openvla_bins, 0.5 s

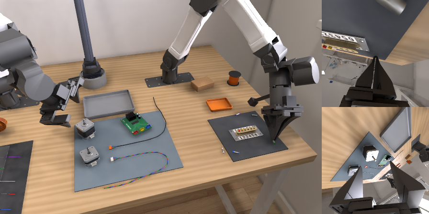R -257 17 710, 52 45 72, 19 -89 42, 75. L 339 89 747, 0 100 -9, 99 1 12, 4. Camera 1362, 0 -77 -64

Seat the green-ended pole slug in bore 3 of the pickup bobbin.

128 128 128 128 128 128 255 122 116 119 148 57 120 0
